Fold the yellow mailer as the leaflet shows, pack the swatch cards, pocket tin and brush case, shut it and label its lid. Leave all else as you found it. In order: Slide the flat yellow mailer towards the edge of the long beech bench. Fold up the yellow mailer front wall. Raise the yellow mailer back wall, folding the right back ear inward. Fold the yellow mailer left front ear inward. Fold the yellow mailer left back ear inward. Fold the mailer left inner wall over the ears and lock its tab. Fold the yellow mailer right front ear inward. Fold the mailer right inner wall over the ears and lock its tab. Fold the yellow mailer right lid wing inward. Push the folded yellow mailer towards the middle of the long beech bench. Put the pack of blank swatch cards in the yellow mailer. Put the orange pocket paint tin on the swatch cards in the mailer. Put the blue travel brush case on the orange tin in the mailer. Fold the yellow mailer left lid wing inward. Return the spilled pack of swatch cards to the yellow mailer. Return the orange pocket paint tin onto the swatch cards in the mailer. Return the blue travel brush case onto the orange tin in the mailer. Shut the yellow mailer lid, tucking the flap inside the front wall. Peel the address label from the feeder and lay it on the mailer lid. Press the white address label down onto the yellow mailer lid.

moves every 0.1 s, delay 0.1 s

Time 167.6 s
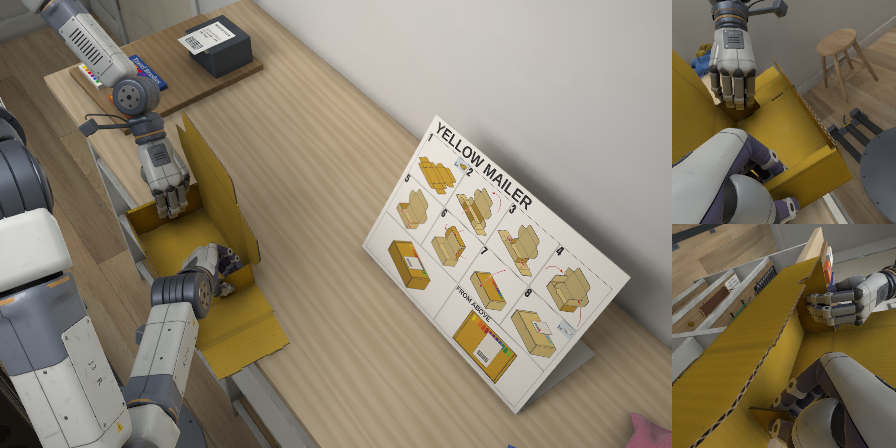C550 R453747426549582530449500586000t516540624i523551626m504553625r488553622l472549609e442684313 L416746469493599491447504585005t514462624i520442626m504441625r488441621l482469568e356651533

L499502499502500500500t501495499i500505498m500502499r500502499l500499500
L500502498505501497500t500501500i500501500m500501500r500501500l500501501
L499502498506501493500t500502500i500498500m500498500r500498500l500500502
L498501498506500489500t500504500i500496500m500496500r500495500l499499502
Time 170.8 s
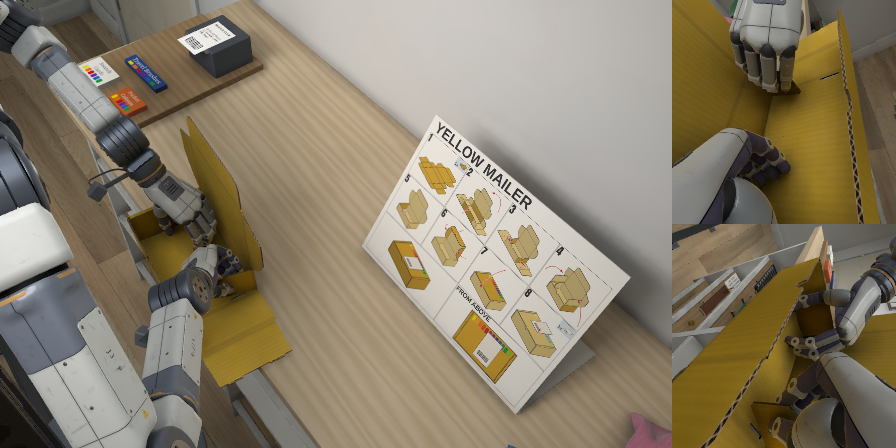C550 R453747425550581530449500586000t516541624i522553626m504551625r488548620l473549609e452680315 L428752456500600500412500548055t515489624i521421625m504419625r487418622l473416609e351674521

R502501500500500500500t500502500i500498500m500499500r500499500e512494503 L498514505t500495501m500496502
R503500501t500498500i500502500m500502500r500502500l500503500e504497500 L498513505i500493501
Rt500497500i499505500m500504500r500504500l499505500e501499500 L497513504501499503500t500495501
Rt499492499i500511500m500510500r499510500l499514501 L498513504t500495500
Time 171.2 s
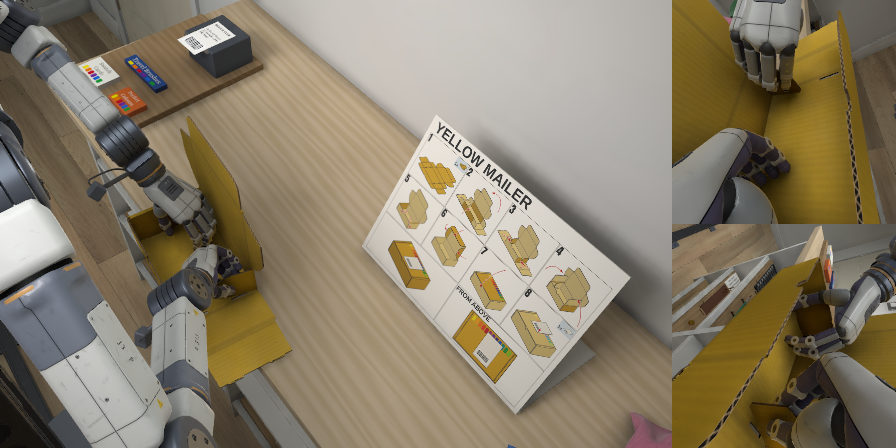C550 R453746425550581530449500586000t517538625i522555627m504552625r488550621l473550609e458677316 L428752457500600501412500548054t515488625i521420626m504418625r487418622l472415609e351674521

Rt498477499i499521498m500516500r500519501l500525500 Ll501501500
R500499503501499502500t498462498i499523499m500526501r500531501l501526502 Li500494501
R496496508502499504500t499466500i499529499m500528501r500535501l501526499 L498513503
R494495513503497505500t500481500r500525500l500520497 Lt500496500
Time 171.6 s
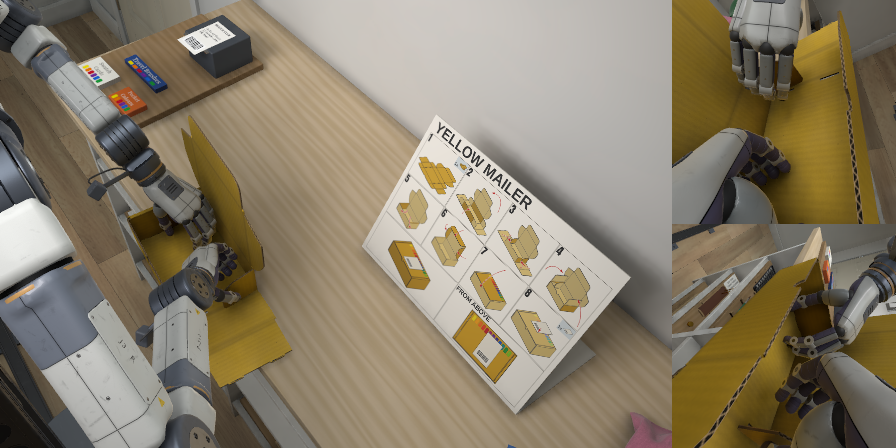C550 R453746426549582531449498586050t515511624i521577626m504574626r488575622l472578611e458677316 L428752457500600500412500548054t515487625i521419626m504418626r487418622l472416609e351673521

R494497516505494504500t500496500m500514499l500513497 Li500493500m499498501
R497499516506491503500 Lt500497500
R498501516506491502500l500503499
R501501516505491501500 Lt501498499m499499500
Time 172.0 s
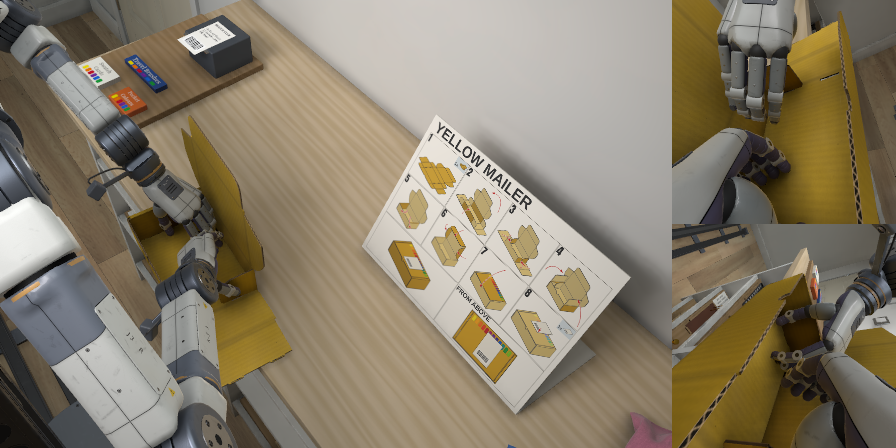C550 R449745432542582540441490580078t515500624i521593625m504592625r488593622l472594607e462677319 L427752457500600500412500548053t515486625i521419626m504417626r487418622l472416609e351673521

R501501516505491501500m500501500 Li500493499
R503500515504491501500
R504501512503493502500 Lt501498500m500499501
R503501510502495502500t499501501 Lt501498500i500492500
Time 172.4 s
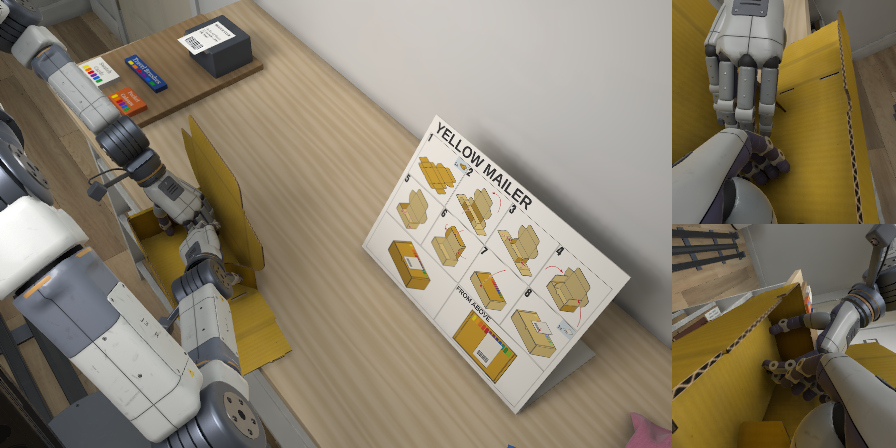C550 R449744438535579550432484572079t516500624i521593625m504593625r488594622l472593608e468675325 L428752456500600500412500548054t515487624i521419625m504418625r487418622l472416609e351673521

R501501506501497501500
R498500502499501500500t498502501 Lm500500502
R495500495496508499500t498503500 Li500494501
R494501488492514498500m500503500 Lt501499501i500496501
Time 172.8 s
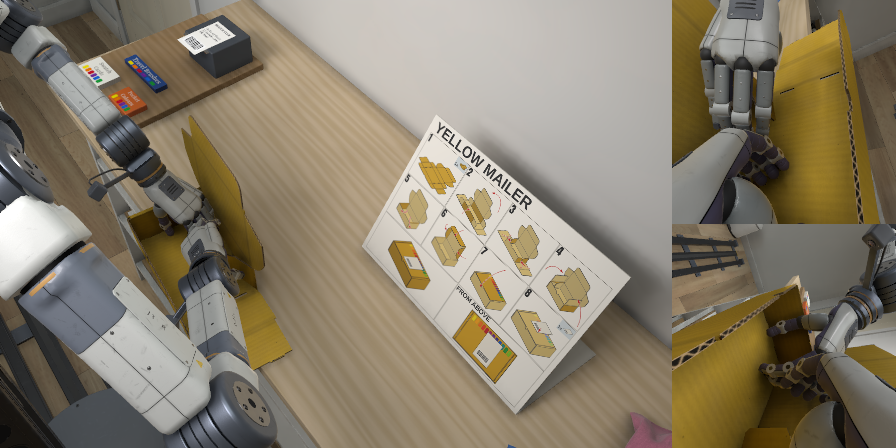C550 R449744439534579551432483571078t516500625i521593625m504591625r488593622l472593608e471674327 L428752456500600500412500548056t515487624i521416625m504418625r487418622l472416609e351673521

R499502481489518497500t498502500m500502500
R506501477489518500500t499501500
R513500475492513506500t500499500 Lt500499500i500498500m499500501
R514489478496509510500t501499500
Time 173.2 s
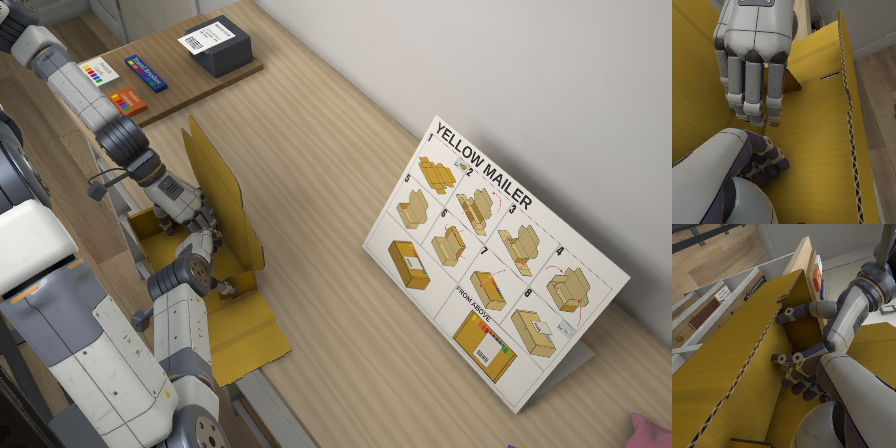C550 R449744430544584531450495586077t514502625i521593625m504594625r488594622l472593608e459679320 L428752457500600500412500548055t515487625i521416626m504418625r487418622l472416609e351673521

R508467483499508510500 Li500499500
R502458486499512510500 Lt500499500
R500467485499518513500 Li500499500
R501482485498522517500m500499500
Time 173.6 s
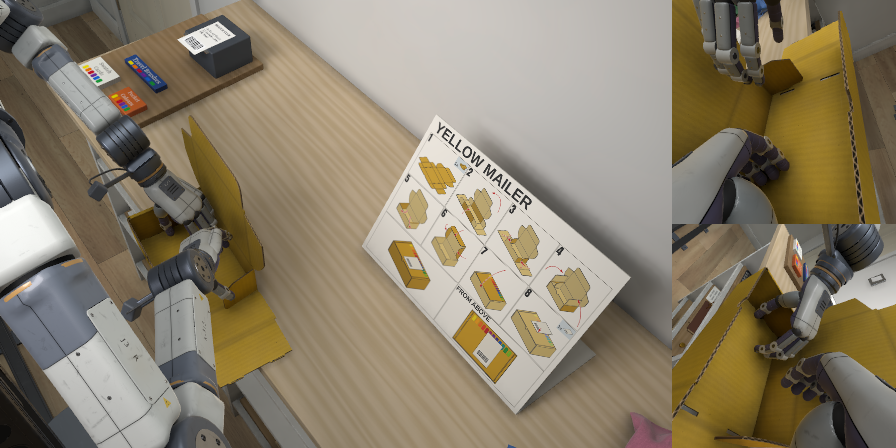C550 R451732422535591523464490593078t515501625i521593625m504594625r488594622l472593608e462670313 L428752456500600500412500548055t515488624i521417625m504419625r487418622l472416609e351673521

R502491484498524518500
R502495484499524518500 Li501500501
R501496484500524518500 Li501501501
R501497484501525518500
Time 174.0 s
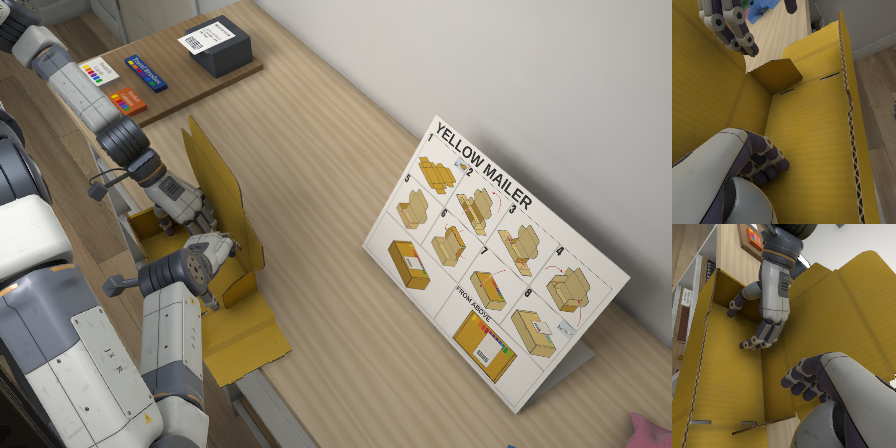C550 R451729415516598513500487599078t515501625i521593625m504593625r488594622l472593608e458667306 L428752456500600500412500548055t515488624i521417626m504419625r487418622l472416609e351673521

R501499485503525516500 Lt500498500m499498501
R501501485505525515500 Li500501500
R500502486507525514500
R499503488508525513500 Li500502500
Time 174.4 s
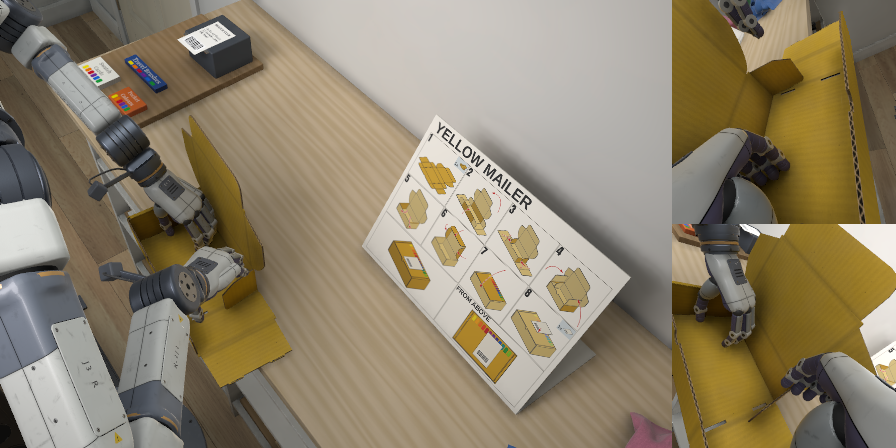C550 R450728408498599515537487592078t515501625i521593625m504593625r488594622l472593608e451663299 L428752456500600500412500548055t515488624i521417626m504419625r487418622l472416609e351673521

R498504489510525512500
R498506488511526511500e446503486
R497508488511526511500 Li500503500
R497514489511525510500
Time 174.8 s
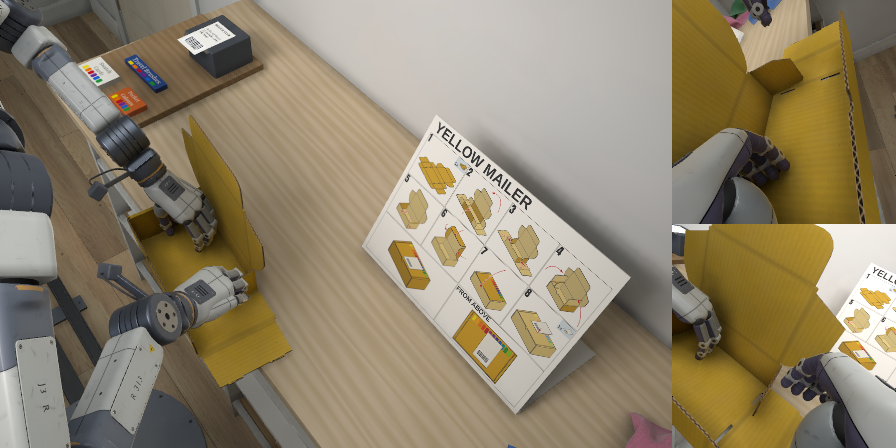C550 R449729403490594532570484570078t515501625i521593625m504593625r488594622l472593608e433663292 L428752456500600500412500548055t515488624i521417626m504419625r487418622l473416609e351673521

R498522490511523509500 Lt500497500
R498533492508518507500 Li500504500m500497502
R499541496504510504500
R506538503501506502500
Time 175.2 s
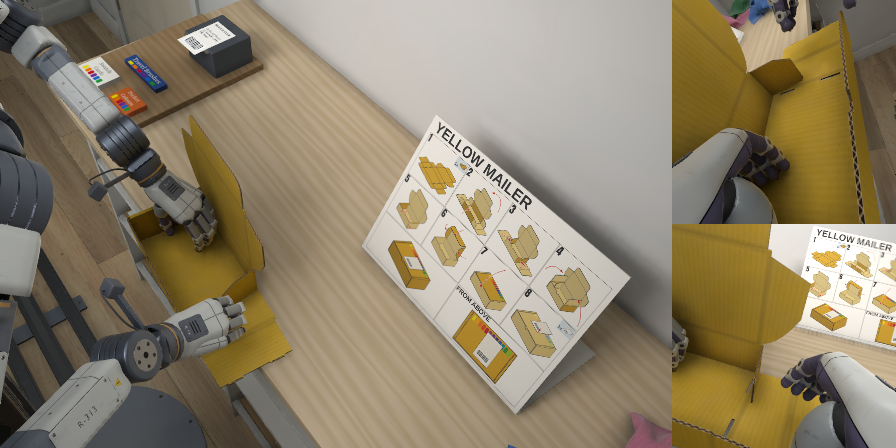C550 R447739400490588547588486545078t515501625i521593625m504593625r488594622l472593608e405668294 L428752456500600500412500548055t515488624i521417625m504419625r487418622l472416609e351673521

R519522510500507500500
R527507516500513500500 Lt499497500i500505499
R526500522500519500500e476530536 Lm500497501
R519499527500522500500t500501500 Lt499496500i500505500
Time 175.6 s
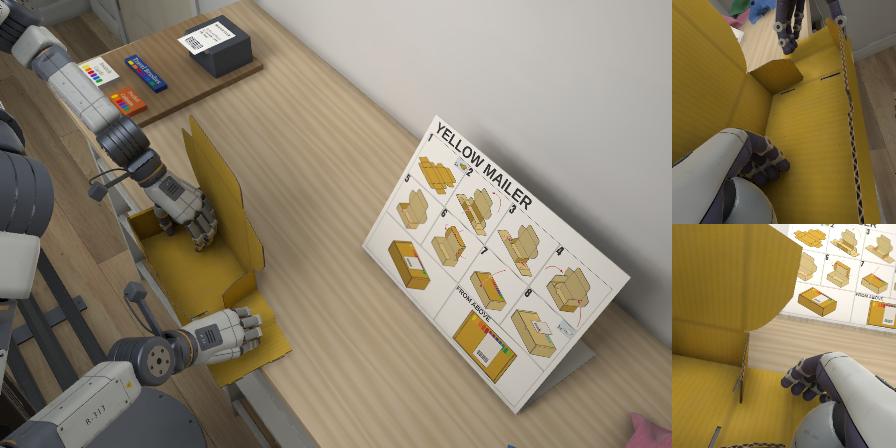C550 R455747404496587549594486532079t515499624i521593625m504593625r488594622l472593608e398678303 L428752456500600500412500548054t515488624i521419625m504419625r487418622l473416609e351673521

R508500532499521500500e457528557
R496500533499517500500t501502500e464520552 L496512504501500502500i500501501m500497502
R486500532499511500500t502502500e478512536
R480500527500506500500e488506521 Li500500501
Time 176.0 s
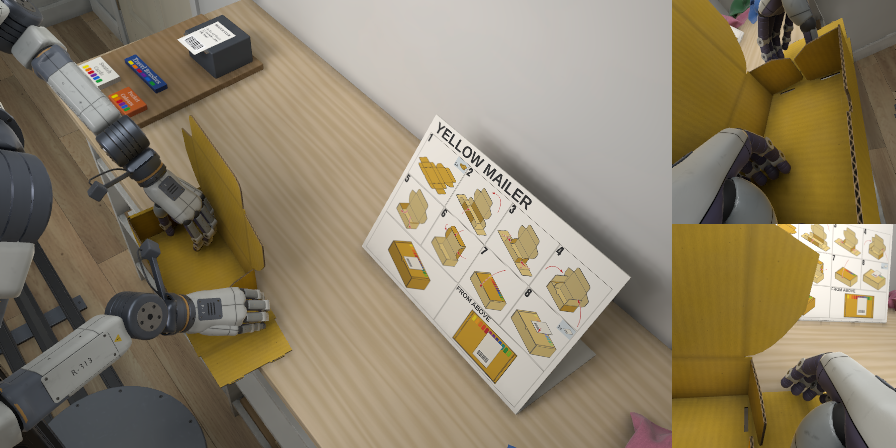C550 R456747416509587548599486506078t514500624i521593625m504593625r488594622l472593608e384689323 L428752457500600500412500548053t515487624i521421625m504418625r487418622l473416609e351674521

R474501521e494501507
R476501514500501500500e497499500
R486501507t502499500i500499500e500499498 Li500499500
hold
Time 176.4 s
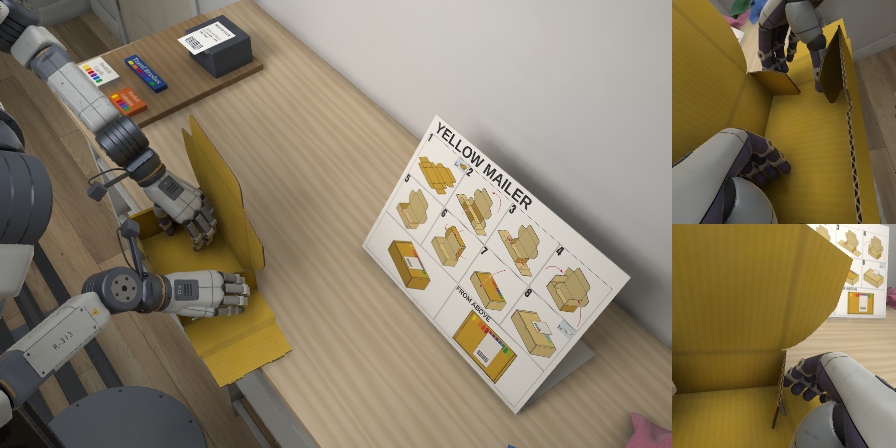C550 R447747423511587547599486502077t515502624i521595625m504593625r488594622l472593608e380690328 L428752457500600500412500548053t515487624i521421626m504418625r487418622l473416609e351674521

R500501501i500498500 Li500498500
Rt500498499 Li500498500
hold
Lt498498500i500497500
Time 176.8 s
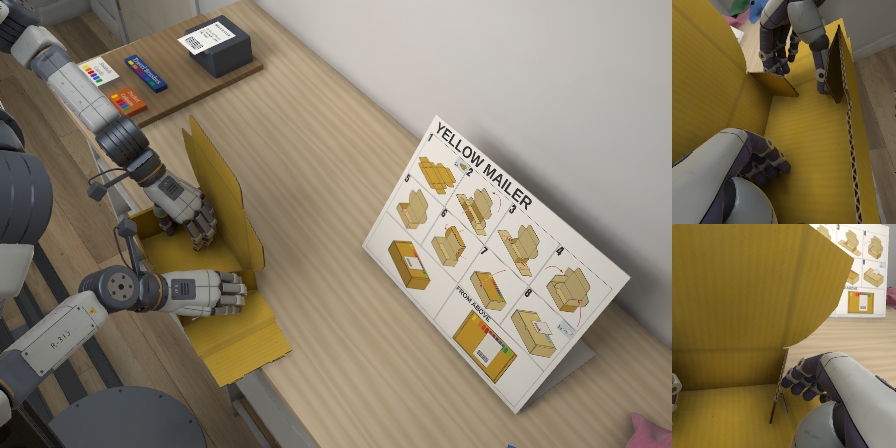C550 R446747423511587547599486502077t516501624i521593625m504593625r488594622l472594608e380690328 L428752457500600501412500548053t515487624i521421625m504418625r487418622l473416609e351674521

Rt499498500
Li500497500m500498501
Lm500499501
R500500501t499500500 Lt498499500i500496500
hold
Rt499500501i501500501 Lm500499502
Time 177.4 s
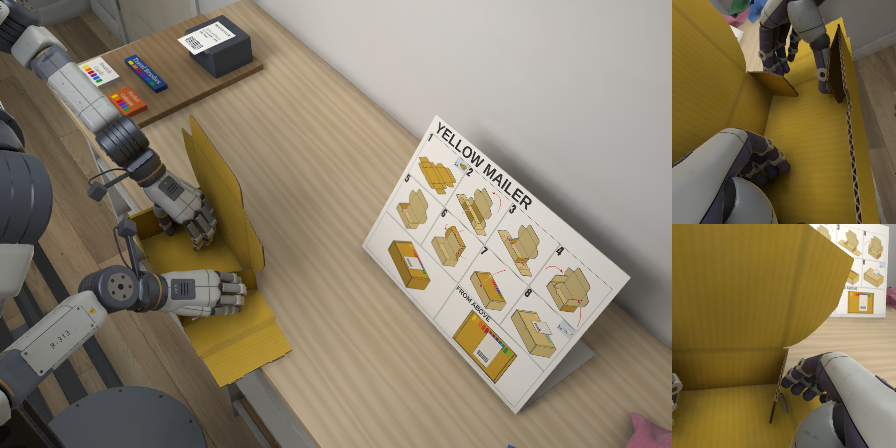C550 R446747423511587547599486502078t515500624i521593625m504593625r488594622l472594608e380690328 L428752457500600501412500548053t515487624i521420625m504418625r487418622l473416609e351674521

R501501501
Li500495501m500500502
Lt498500500
Rt500507500i500497500m500498500
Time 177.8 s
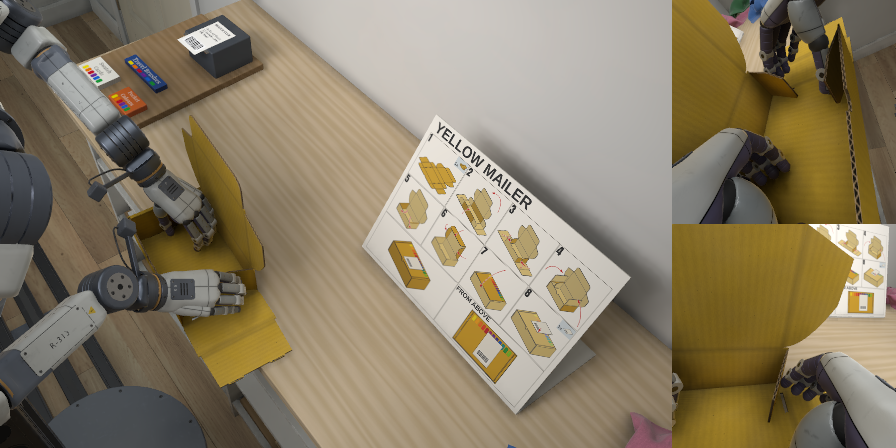C550 R446747423511587547599486502078t515500625i521593626m504593625r488594622l472594608e380690328 L428752457500600501412500548054t515487624i521419625m504418625r487418622l473416609e351674521

Rt501516500i499492500m500496500
R514501494t501525499i499488500m500493500e517503490
R534501484500499500500t501518499m500496500e536505480
R546498471500495500500t500504500i500498500m500499500e552498463 Lt497500500
